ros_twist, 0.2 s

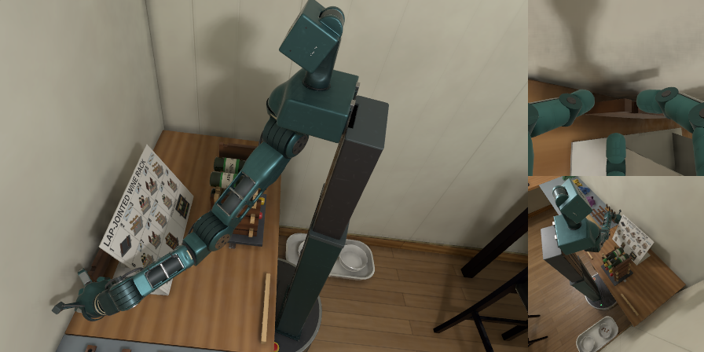R 501 434 89, 76 -42 -50, -17 -87 46, 43, tips 0 -30 152, 26 15 152, -25 15 152. Base. Camera -44 712 1026, 16 -69 -71, -94 -33 10

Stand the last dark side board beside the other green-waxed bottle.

twist: {linear: {x: 0.012, y: -0.011, z: -0.014}, angular: {x: 0.00, y: 0.00, z: 0.00}}
gripper: {position: 0.043}
thumb: {thumb_x: 0.000, thumb_y: 0.000, thumb_z: 0.000}
index: {index_x: 0.000, index_y: 0.000, index_z: 0.000}
middle: {middle_x: 0.000, middle_y: 0.000, middle_z: 0.000}
cmd_vel: {linear: {x: 0.000, y: 0.000}, angular: {z: 0.00}}
